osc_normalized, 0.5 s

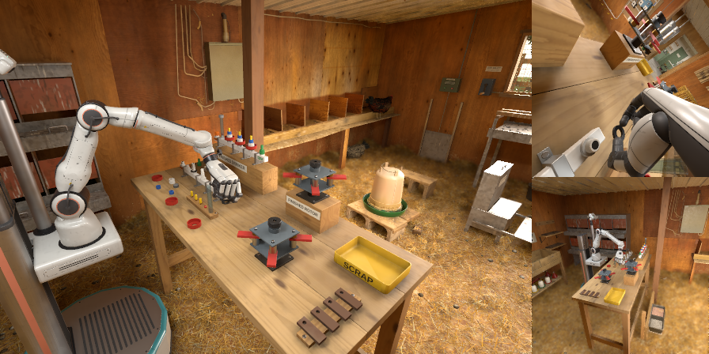R 605 -264 905, -19 -8 -98, 39 -92 0, 15, tips 24 40 154, 25 89 157, 9 63 90, -15 60 80, -31 60 73. Base. Camera 76 -1236 1522, 56 72 -41, 79 -61 0

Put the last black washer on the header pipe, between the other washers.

[0.050, 0.514, 0.479, 0.008, -0.006, 0.570, 1.00, 0.000, 0.000, 0.000, 0.000, 0.000, 0.000, 0.000, 0.000, 0.000, 0.000, 0.000, 0.000, 0.000, 0.000, 0.000, 0.000, 0.000, 0.000]
